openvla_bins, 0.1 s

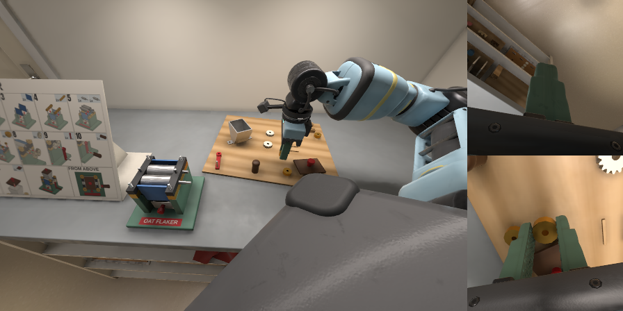R 155 -10 482, 0 72 69, 22 -68 70, 24. L -433 197 -7, 0 72 69, -89 31 -32, 0. Base. Head -42 44. Camera 385, 0 -72 -69

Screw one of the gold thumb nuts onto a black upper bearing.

111 126 120 128 102 104 0 128 128 128 128 128 128 0 128 128 128 128 128
